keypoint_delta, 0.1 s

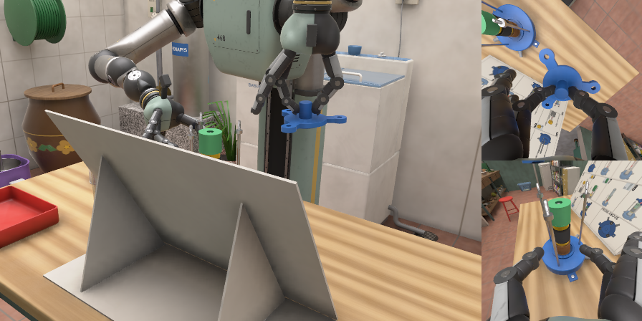R -105 310 921, 57 35 -74, -79 0 -61, 57, tips 0 -38 145, 23 101 131, 0 37 147, -23 101 131. L 111 180 742, 1 100 1, 99 -1 -11, 15, tips 0 17 144, 23 -77 145, 0 -15 146, -23 -81 144. Camera 438, 1 35 94, 100 -2 0

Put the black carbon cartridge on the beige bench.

R519506476503501503495501497t500500500i500503497m500500500r500502498 L500500500486500501515500498t500481491i500500500m500529486r500500500
